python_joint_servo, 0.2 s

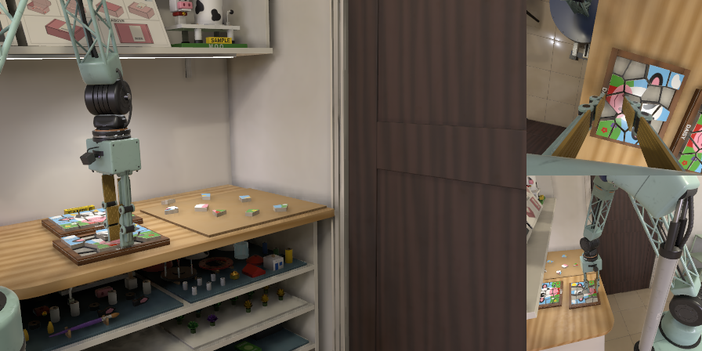R joints -38 31 129 -1 20 33, 485 353 44, 0 0 -100, -9 100 0, 45. Torso joints 7. Base. Camera -63 -883 425, 62 76 -18, 77 -64 -3
arm.servo_j([-0.663, 0.541, 2.252, -0.009, 0.348, 0.580])
arm.gripper.move(0.045)
torso.move(0.007)
base.move(0.000, 0.000, 0.000)

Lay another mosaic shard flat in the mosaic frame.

arm.servo_j([-0.662, 0.542, 2.254, -0.007, 0.345, 0.576])
arm.gripper.move(0.057)
